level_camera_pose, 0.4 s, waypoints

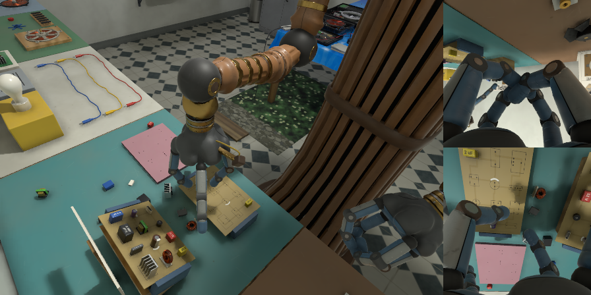R -20 532 409, 2 100 -7, -100 2 -7, 42, tips 0 -31 179, 146 0 157, 0 31 179, -146 0 157. L 293 518 230, -75 64 -17, 60 54 -59, 0, tips 0 -3 135, 8 6 152, -2 -6 153, -6 7 153. Base. Camera 652, 4 70 71, 100 -6 0
R495633352502600493400502493042t500500500i500500500m500500500r500500500 L573630307425564483560554441000t500500500i500500500m500500500r500500500 B500500500

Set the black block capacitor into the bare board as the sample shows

R467633355501599486411508544042 Lt500511527i500493376m503496374r495491372
